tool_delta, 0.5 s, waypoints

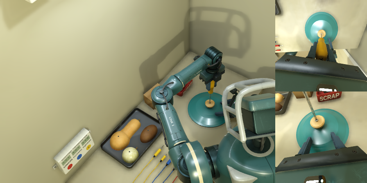R 242 1514 1042, -66 66 36, 48 1 88, 64. L 192 1354 1064, 0 100 0, 83 0 56, 27. Base. Camera 1552, -9 78 61, 99 11 0

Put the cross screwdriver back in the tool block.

R520499473500498500500 L563449458500500475473 B500500500
